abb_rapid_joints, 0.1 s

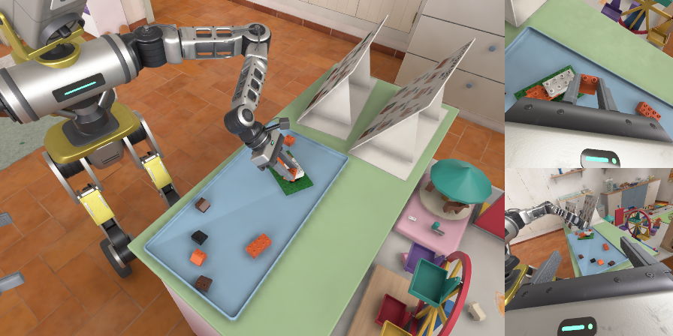R joints 44 48 -5 89 -53 89 -51, 456 -239 343, 10 98 -16, 99 -10 3, 110. L joints 84 64 -98 116 -144 78 94, 504 344 108, 59 36 -72, 52 -86 0, 30. Torso joints 321. Base. Camera 856 -93 774, -49 42 -76, 65 76 0
T_ROB_R: MoveAbsJ [44.0,48.0,-5.2,89.2,-53.0,88.6,-51.2], vmax, fine, tool0;
T_ROB_R: g_MoveTo 110.0;
T_ROB_L: MoveAbsJ [83.9,64.4,-98.2,116.5,-143.8,78.3,93.6], vmax, fine, tool0;
T_ROB_L: g_MoveTo 30.2;
Set_torso [320.8];
Set_base [0.0,0.0,0.0];

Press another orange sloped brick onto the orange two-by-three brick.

T_ROB_L: MoveAbsJ [84.4,73.1,-98.2,120.9,-143.1,69.0,83.5], vmax, fine, tool0;
T_ROB_L: g_MoveTo 20.6;
